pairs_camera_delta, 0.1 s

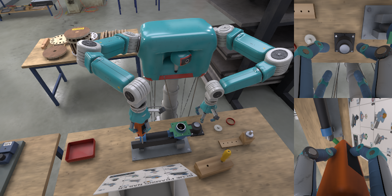R -27 121 679, 3 68 73, -71 53 -46, 35, tips 0 -24 122, 24 0 122, 0 25 122, -24 0 122. L 331 105 905, 6 68 73, -60 61 -52, 65, tips 0 39 123, 39 0 123, 0 -39 123, -39 0 123. Base. Camera 962, -5 -68 -73

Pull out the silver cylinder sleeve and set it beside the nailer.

R: position x=+0 y=-1 z=-1 grip=-15 thumb thumb_x=+0 thumb_y=+30 thumb_z=-19 index index_x=-42 index_y=+0 index_z=-34 middle middle_x=+1 middle_y=-43 middle_z=-36 ring ring_x=+42 ring_y=+0 ring_z=-33 | L: position x=-44 y=-4 z=-29 rotation rx=+0.0 ry=-0.1 rz=+0.1 grip=+1 thumb thumb_x=+0 thumb_y=+0 thumb_z=+0 index index_x=+0 index_y=+0 index_z=+0 middle middle_x=+0 middle_y=-1 middle_z=+0 ring ring_x=+0 ring_y=+0 ring_z=+0
